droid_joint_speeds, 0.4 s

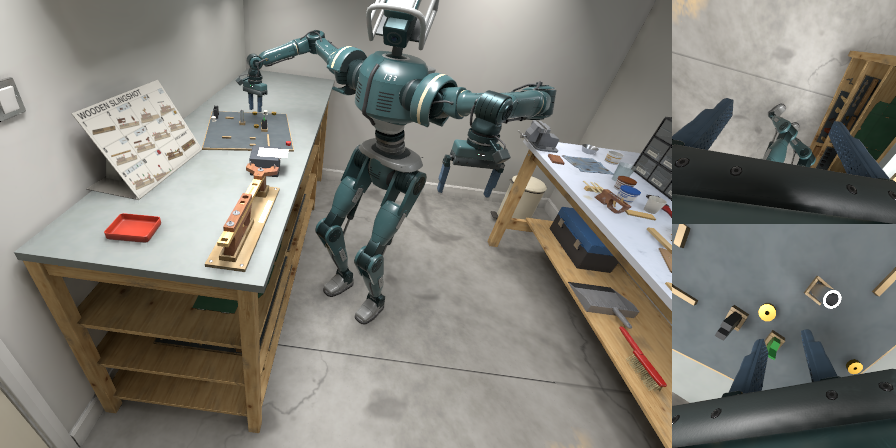R joints 65 113 -84 96 -81 71 -34, 228 -626 96, 2 1 -100, 29 -96 0, 40. L joints 9 107 -3 93 -73 95 -133, 353 535 267, -1 0 -100, 71 -71 -1, 110. Torso joints 425. Base. Camera 1158 855 690, -60 -55 -58, -73 68 10

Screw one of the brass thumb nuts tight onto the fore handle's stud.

[0.11, -0.09, -0.40, -0.82, 0.28, -0.14, -0.86, 0.64, 0.00, -0.01, -0.01, 0.00, -0.01, -0.01, 0.00, 0.00, 0.005, 0.000, 0.000, 0.000]
